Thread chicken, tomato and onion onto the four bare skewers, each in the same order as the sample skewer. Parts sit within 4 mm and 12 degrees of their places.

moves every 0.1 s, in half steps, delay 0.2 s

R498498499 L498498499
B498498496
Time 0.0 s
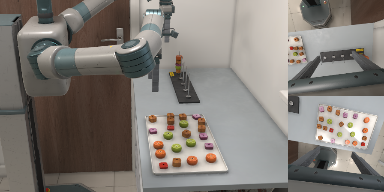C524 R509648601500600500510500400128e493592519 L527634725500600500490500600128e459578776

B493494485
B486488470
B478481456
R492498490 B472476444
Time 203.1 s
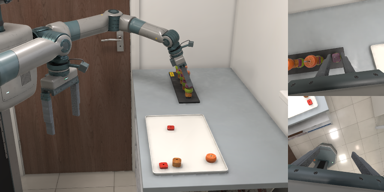C524 R435648518500600500459500409128e379592454 L560688696541591502506500400047e459612736

hold
hold
L485472497
L472450491
L452432468
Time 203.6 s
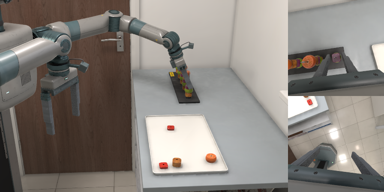C524 R435648517500600500459500409128e379592454 L560689696540591502505500400047e459612735

L435430438
L432444403
L438462380500502500500e523478477
L449478363
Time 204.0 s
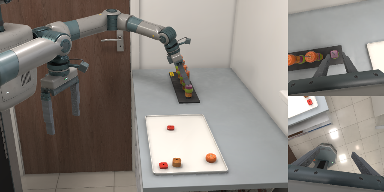C524 R435648518500600500459500409128e379592454 L553680691541591502505500400047e456611738

L454488355
L460494354500504500500
L463496353
L466500351499504502500e567478413
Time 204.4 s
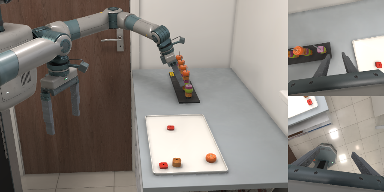C524 R435648517500600500459500409128e379592454 L546676670541591502505500400047e463607731

L468502349499504502500
L470504349499504502500
L470504349500506500500
L472506350
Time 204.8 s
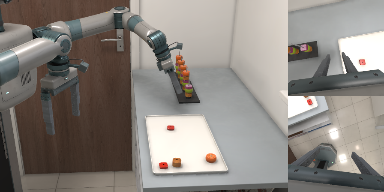C524 R435648517500600500459500409128e379592454 L542677650541591501503500400047e470605722

L475508349500506500500e559490381
L476512350e556492372
L479512350498506499500e550494370
L481516351e544500364
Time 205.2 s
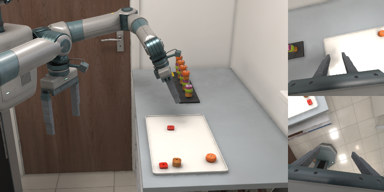C524 R435648517500600500459500409128e379592454 L538678627541591501500501400047e480603705

L482516349498506499500
L484516350
L484518350500506500500
L485522351
